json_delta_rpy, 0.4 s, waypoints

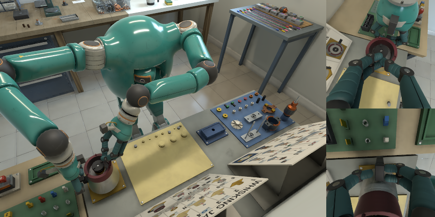R 476 -421 57, -1 -1 -100, -100 -1 1, 21, tips 0 -24 129, 12 14 128, -12 15 128. L 477 -312 141, 16 -62 -76, -97 -26 1, 0, tips 0 5 145, 12 -3 146, -12 -4 146. Base. Camera 849 -295 709, -61 32 -72, 46 89 1

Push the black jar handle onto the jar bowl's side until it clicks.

{"right": {"position": {"x": 2.0, "y": 1.0, "z": 1.7}, "rotation": {"roll": 0.1, "pitch": 0.0, "yaw": 0.2}, "grip": 0.19, "thumb": {"thumb_x": 0.0, "thumb_y": 0.2, "thumb_z": 0.2}, "index": {"index_x": 0.0, "index_y": -1.0, "index_z": -2.1}, "middle": {"middle_x": 0.0, "middle_y": 7.0, "middle_z": 2.0}}, "left": {"position": {"x": 0.3, "y": 0.1, "z": -0.2}, "thumb": {"thumb_x": 0.0, "thumb_y": -1.2, "thumb_z": -1.3}, "index": {"index_x": 0.0, "index_y": 0.5, "index_z": 0.1}, "middle": {"middle_x": 0.0, "middle_y": 0.4, "middle_z": -0.2}}, "base": {"forward": -0.3, "left": 0.0, "turn_left": 0.0}}
